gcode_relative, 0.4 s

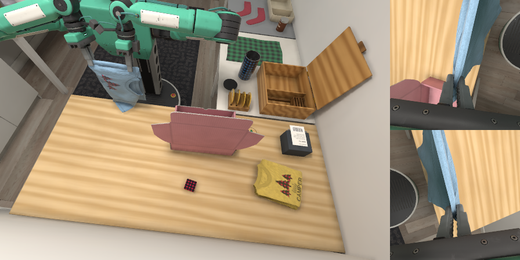R 426 -28 302, 34 16 -93, 94 -6 34, 7. L 431 139 302, 33 -1 -94, -94 0 -33, 7. Base. Camera 991 431 888, -46 1 -89, -10 99 7

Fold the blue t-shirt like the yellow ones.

T1 G91 G1 X-1.4 Y-0.5 Z-46.4 A0.1 B5.0 C0.9 S7.9
T2 G91 G1 X-1.6 Y0.7 Z-46.3 A0.0 B5.0 C0.0 S7.7
